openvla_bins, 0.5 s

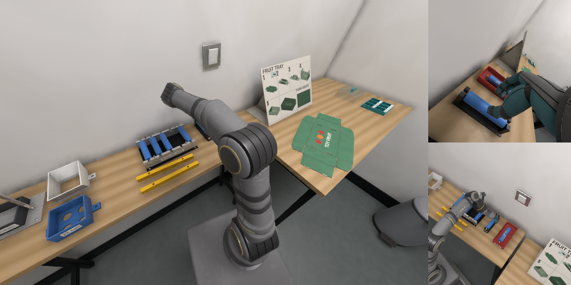R -50 -107 652, -2 53 85, 85 -44 29, 30, tips 12 18 104, 17 61 105, 3 61 105. Camera 479, 0 -68 -73

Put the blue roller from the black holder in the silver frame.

128 134 134 128 127 128 96 128 128 128 128 128 128 128 128 128
